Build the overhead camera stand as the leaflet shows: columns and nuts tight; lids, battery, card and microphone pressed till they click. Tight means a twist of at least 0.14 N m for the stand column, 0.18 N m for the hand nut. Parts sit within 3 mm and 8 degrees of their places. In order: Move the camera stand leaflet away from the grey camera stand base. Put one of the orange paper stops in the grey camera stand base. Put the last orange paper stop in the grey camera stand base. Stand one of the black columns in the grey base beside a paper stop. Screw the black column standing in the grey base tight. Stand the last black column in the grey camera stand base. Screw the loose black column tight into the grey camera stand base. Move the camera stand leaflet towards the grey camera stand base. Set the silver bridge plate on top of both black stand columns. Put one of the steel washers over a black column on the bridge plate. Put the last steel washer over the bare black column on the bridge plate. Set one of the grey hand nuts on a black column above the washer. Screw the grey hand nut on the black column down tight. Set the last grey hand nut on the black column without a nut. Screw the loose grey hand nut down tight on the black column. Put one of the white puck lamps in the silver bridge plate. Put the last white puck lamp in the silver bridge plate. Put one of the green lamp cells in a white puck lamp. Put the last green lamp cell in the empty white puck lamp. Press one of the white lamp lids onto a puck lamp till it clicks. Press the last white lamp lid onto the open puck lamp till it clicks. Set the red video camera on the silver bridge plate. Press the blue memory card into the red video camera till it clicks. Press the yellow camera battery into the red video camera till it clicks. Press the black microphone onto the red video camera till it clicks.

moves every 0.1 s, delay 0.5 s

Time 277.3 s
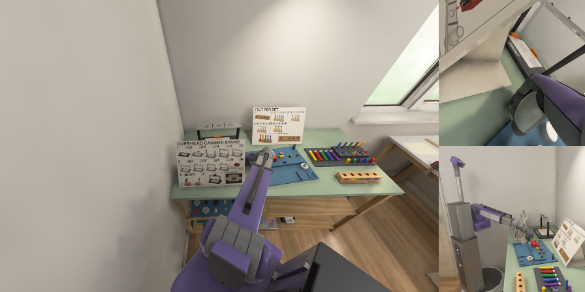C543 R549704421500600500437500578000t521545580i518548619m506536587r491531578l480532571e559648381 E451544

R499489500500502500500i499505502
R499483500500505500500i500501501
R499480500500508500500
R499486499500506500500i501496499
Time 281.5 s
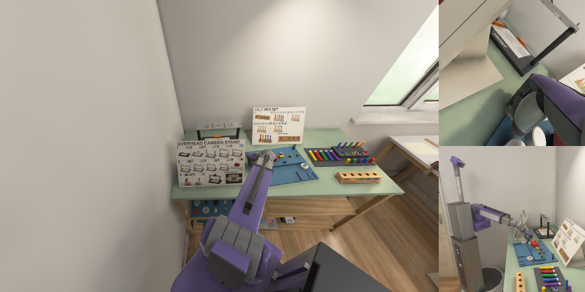C543 R554704421500600500457500591000t521545580i518550619m506536587r491531578l480532571e558647376 E451544

R497501500
R497501501500497500500
R498500503500494500500i500501500
R498500504500491500500
R498500506500489500500
R497501506500486500500i500502501
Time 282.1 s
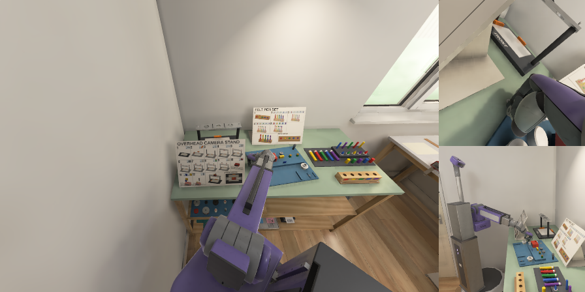C543 R553704421500600500457500590000t521545580i518550619m506536587r491531578l480532571e558647376 E451544

R497500506500485500500
R497500506500485500500i499504501
R496500507500485500500
R496501506500485500500
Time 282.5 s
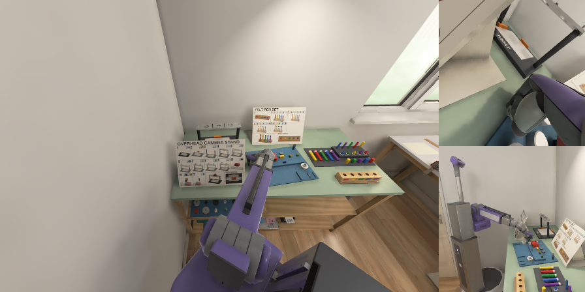C543 R552704422500600500451500587000t521545580i518548619m506536587r491531578l480532571e559648378 E451544

R495501505500486500500i499504501
R495500505500486500500
R494500506500485500500
R495501505500485500500
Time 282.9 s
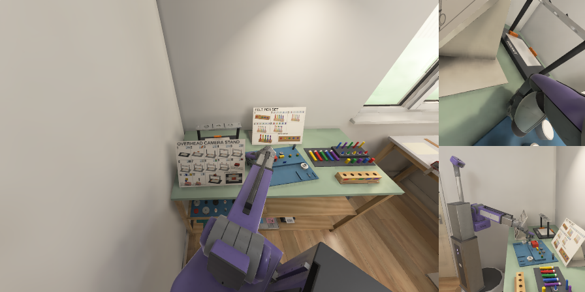C543 R551704425500600500435500576000t521545580i518548619m506536587r491531578l480532571e562648385 E451544

R494501504500485500500
R494501504500485500500i499504501
R493500505500485500500
R493500504500486500500
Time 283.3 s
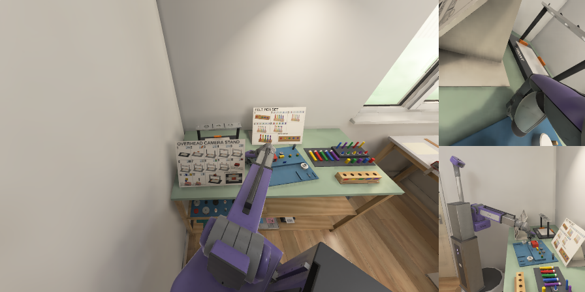C543 R550704427500600500420500561000t521545580i518549619m506536587r491531578l480532571e563648391 E451544

R493501503500486500500
R494501503500485500500i499504501
R495500503499488500500
hold
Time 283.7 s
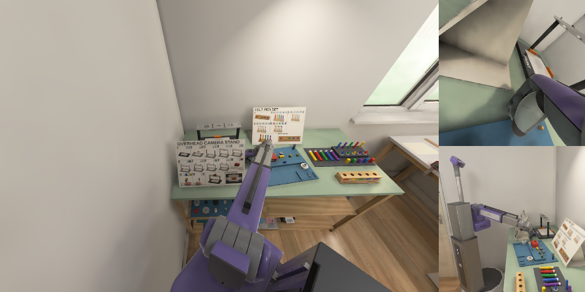C543 R548704429500600500409500542000t521545580i518549619m506536587r491531578l480532571e564648398 E451544

hold
R499501499
hold
R500499500
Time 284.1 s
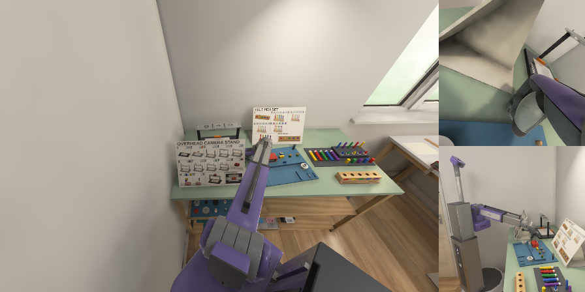C543 R545704430500600501402500522000t521545580i518549619m506536587r491531578l480532571e563649405 E451544

R500495500500503500500
R499490499500507500500i500502500
R498489499501512500500i500498499
R498490499501516500500i501497499
R497492500500517500500i500499500
R496493500500518500500i500499500
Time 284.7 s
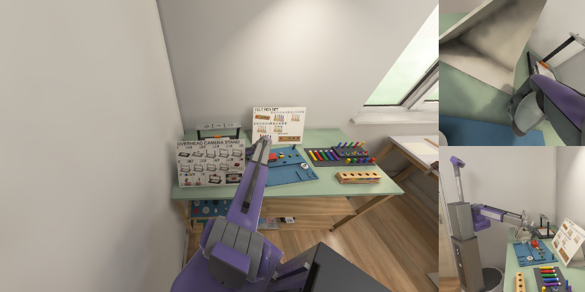C543 R545704431500600500402500517000t521545580i517551620m506536587r491531578l480532571e563648407 E451544

R496493500500518500500i500499500
R497493500500517500500
R497493500500517500500
R496494500501516500500
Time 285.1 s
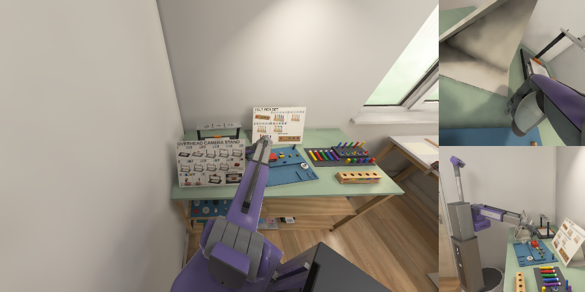C543 R544701431500600500405500532000t521545580i518551619m506536587r491531578l480532571e562645403 E451544

R497495500501511500500
hold
hold
hold
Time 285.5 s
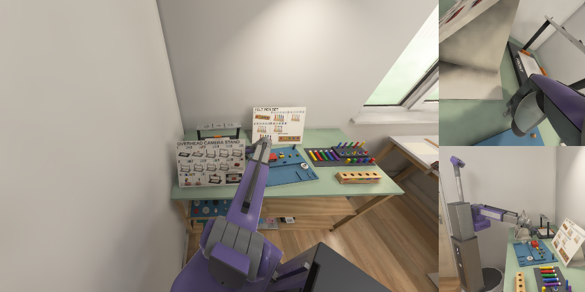C543 R543698431500600499416500555000t521545580i518550619m506536587r491531578l480532571e559643396 E451544

Rt500500502i500502501
Rt498497515i498515503
Rt496480535i498529504l501500500
Rt494459538i498545499
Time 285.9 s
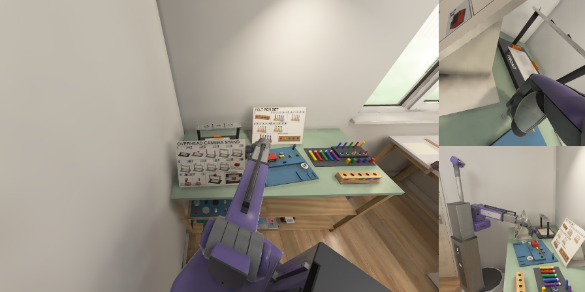C543 R542696431500600500426500567000t521545580i518550619m506536587r491531578l480532571e556641392 E451544

Rt495450524l502500500
hold
Rt499482500i500510497
hold
hold
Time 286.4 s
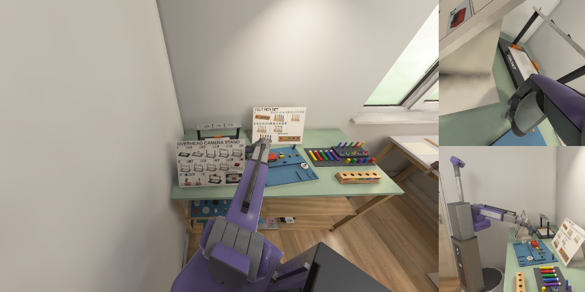C543 R542696431500600500426500567000t520541598i516565623m506536587r491531578l480532571e556641392 E451544

R500498499500501500500t500504500i500495502
Rt500508500i500491503
R500497500500502500500t500510500i500489503
R500497501500502499500t500510499i500491499
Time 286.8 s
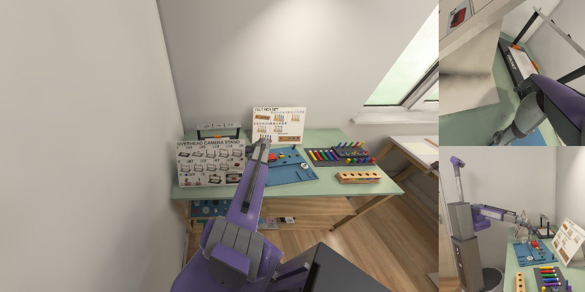C543 R542696431500600500426500567061t515492622i515600620m506536587r491531578l481532571e556641392 E451544

R501498501500503499500t500510495i500490492
Rt500511488i500490487
R501500500500502500500t500510487i501490486
R502500501500502500500t501509489i501490491
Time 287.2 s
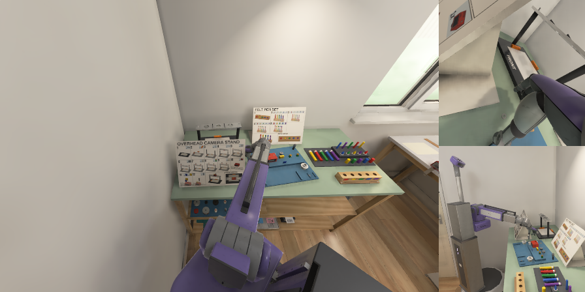C543 R542696431500600500426500568058t515494622i515598620m506536587r491531578l481532571e556641392 E451544

R503501501500503500500t502509493i502490496
R502501502t502509496i502490499
R502501501500502500500t501510497i501491499
R502501502500502500500t500511499
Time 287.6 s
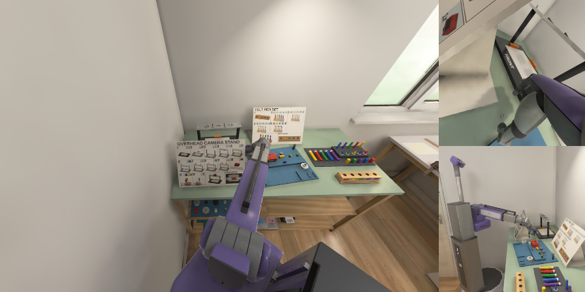C543 R543695431500600500429500570037t515509617i515584614m506536587r491531578l481532571e556640392 E451544

R502502501500503500500t500509499i500495499
R502501501t500499500i500499499m500500499
R502501501500502500500t500498499i501496498m500499497r501499497l501500498
R502501501500502500500t500497500i500498500m500501500r501500500l501500500
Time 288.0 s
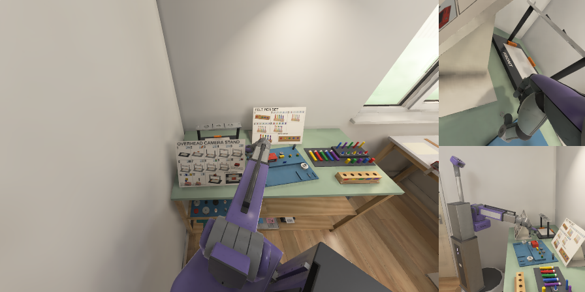C543 R544696432500600500431500572018t517521605i517572606m506536587r491531578l481532571e556641392 E451544

R501502501500503500500t500503500m500501501
R501502501
R500503500501502500500t500501500r499500500
R500503500500502500500t501502499i501496499m500499499r499500498l501500499
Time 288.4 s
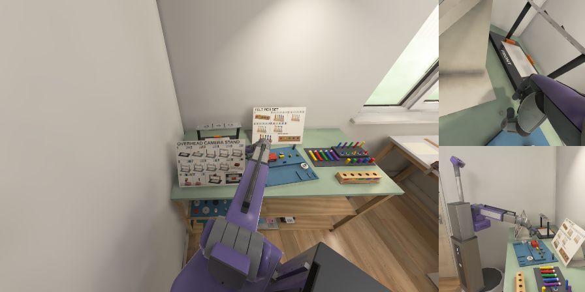C543 R545697433500600500433500575005t517531604i518565605m506536587r491531578l481532571e557641392 E451544

R500503500500503500500t501500500i500499500m500500501r499500500l500501500
R500502500i500499500m500500501
R500502500500502500500t500501501i500501501
R500503500500502500500i500501500
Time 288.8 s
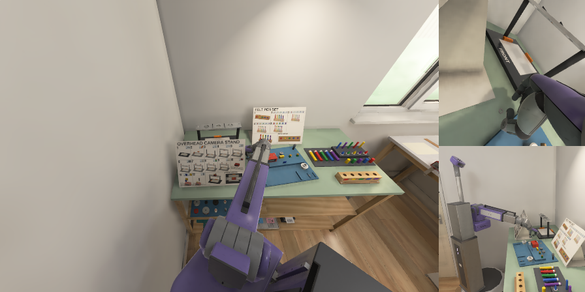C543 R546698433500600500436500577005t517530604i518564605m506536586r492531578l482532570e557642392 E451544

R499503499500502500500
R499502499500502500500
R499502500
R500502500500502499500
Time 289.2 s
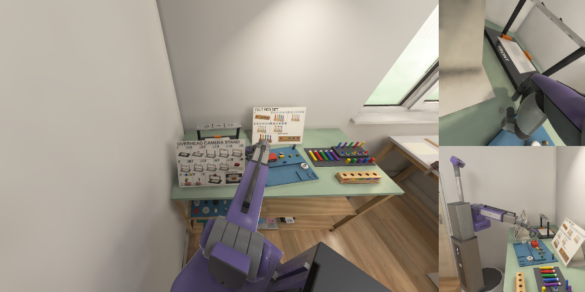C543 R546699433500600500438500579003t518531603i518562604m506536587r491531578l481532570e556643391 E451544

R500502500
R499501499500501500500
R499501499500501500500
R500501499501502500500
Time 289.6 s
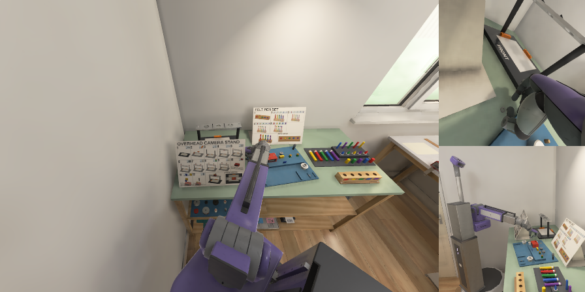C543 R546700433499600500440500580002t518532604i519563604m506536587r491531578l481533570e556645391 E451544

R500502500
R500502500500501500500
hold
R499501500
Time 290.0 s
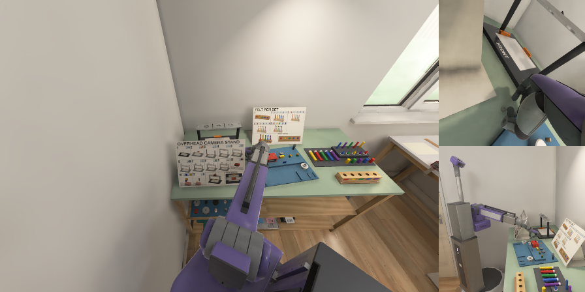C543 R546701433500600500442500581002t518532604i519563604m506536587r491531578l481533570e555645391 E451544

hold
R499501499
hold
hold
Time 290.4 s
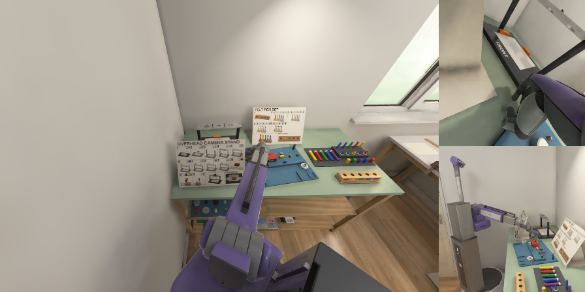C543 R546702434500600500444500583002t518532604i519563604m506536587r491531578l481533570e555646390 E451544

R500500500
hold
hold
hold
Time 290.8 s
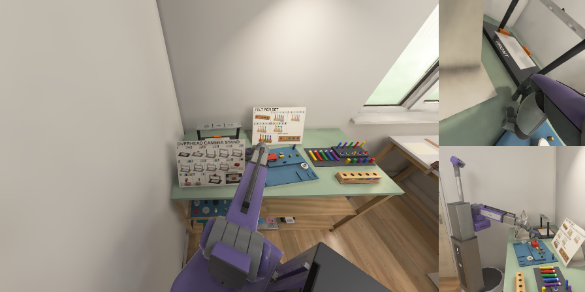C543 R546703433500600500444500583002t518532604i519563604m506536587r491531578l481533570e555647390 E451544

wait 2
R500506499
R500512498
R500513498
R499509499
R499505499
hold
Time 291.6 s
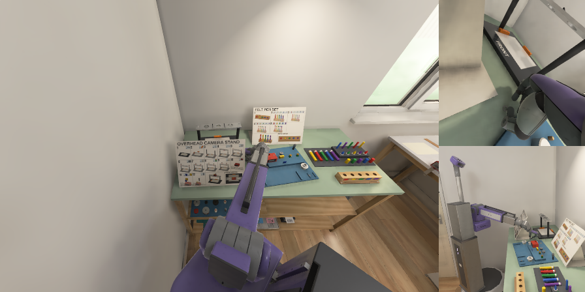C543 R546703433500600500444500583002t518532604i519563604m506536587r491531578l481533570e555647390 E451544

hold
hold
Rt500504500i500497500
R500501500t499505500i500496500
